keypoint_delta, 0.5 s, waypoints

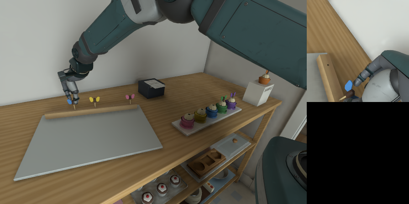R -313 312 568, 0 100 0, -81 0 58, 16, tips 16 25 124, 15 68 125, 6 44 74. Base. Camera 1213, 3 47 88, 100 -7 0

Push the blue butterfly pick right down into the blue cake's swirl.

R500507500496501503504500498t500505500i500495500m500500500 B500500500
